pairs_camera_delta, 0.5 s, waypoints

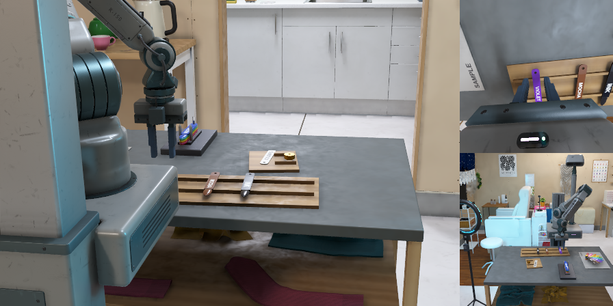R -152 -2 1470, 2 95 31, 99 2 -14, 31. Base. Camera 508, -2 -95 -30

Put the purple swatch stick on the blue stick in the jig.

position x=-6 y=+24 z=-34 rotation rx=-0.4 ry=-0.3 rz=-0.2 | base forward=+0 left=+0 turn_left=+0.0
